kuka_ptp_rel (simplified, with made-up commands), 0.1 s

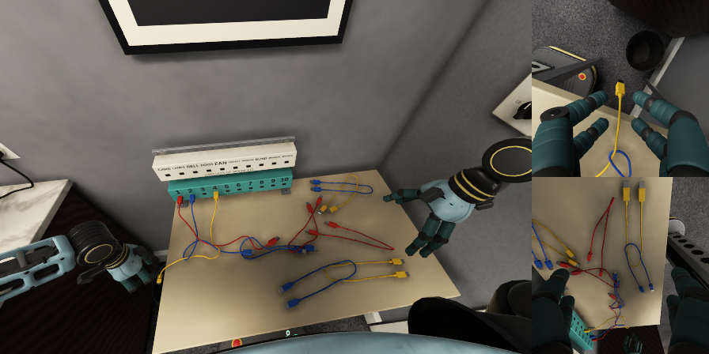R joints 61 119 -70 135 110 -70 -156, 281 -371 1021, 5 26 -97, -98 19 0, 112, tips 18 -66 131, 19 66 131, -19 66 131, -19 -66 131. L joints 69 77 -106 120 65 -62 -107, 339 311 828, 0 0 -100, 92 38 0, 27, tips 19 22 131, 19 -22 131, -19 -22 131, -19 22 131. Torso joints 754. Base. Camera 127 -13 1449, 63 -11 -77, -17 -99 0

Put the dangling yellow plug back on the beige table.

R: PTP_REL {A1 0.03, A2 0.07, A3 0.01, A4 0.06, A5 0.03, A6 -0.01, A7 0.00}
L: PTP_REL {A1 0.64, A2 -0.11, A3 -0.91, A4 -0.20, A5 0.15, A6 0.45, A7 -0.20}
L: GRIP(26.6)
